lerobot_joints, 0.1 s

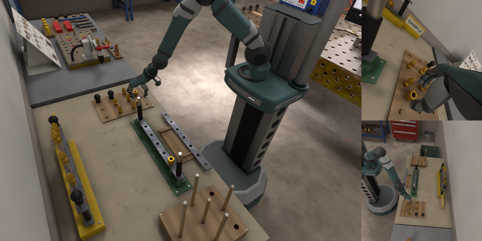R joints 38 43 114 -14 -10, 496 -331 77, -5 -9 -99, 86 -50 0, 45, tips 15 17 125, 23 77 126, 6 77 125. Torso joints 628. Base. Camera 881 586 837, -43 -59 -69, -83 55 5
{"j1.pos": 38.2, "j2.pos": 42.6, "j3.pos": 113.7, "j4.pos": -13.6, "j5.pos": -9.9, "grip.pos": 46, "thumb_x.pos": 15.2, "thumb_y.pos": 17.1, "thumb_z.pos": 124.6, "index_x.pos": 23.4, "index_y.pos": 76.6, "index_z.pos": 125.6, "middle_x.pos": 6.4, "middle_y.pos": 76.6, "middle_z.pos": 124.9, "t1.pos": 627.7, "forward.pos": 0.0, "left.pos": 0.0, "turn_left.pos": 0.0}

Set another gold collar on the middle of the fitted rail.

{"j1.pos": 38.9, "j2.pos": 44.9, "j3.pos": 111.9, "j4.pos": -14.2, "j5.pos": -12.0, "grip.pos": 46, "thumb_x.pos": 15.3, "thumb_y.pos": 17.1, "thumb_z.pos": 124.6, "index_x.pos": 23.4, "index_y.pos": 76.5, "index_z.pos": 125.6, "middle_x.pos": 6.4, "middle_y.pos": 76.7, "middle_z.pos": 124.8, "t1.pos": 627.7, "forward.pos": 0.0, "left.pos": 0.0, "turn_left.pos": 0.0}
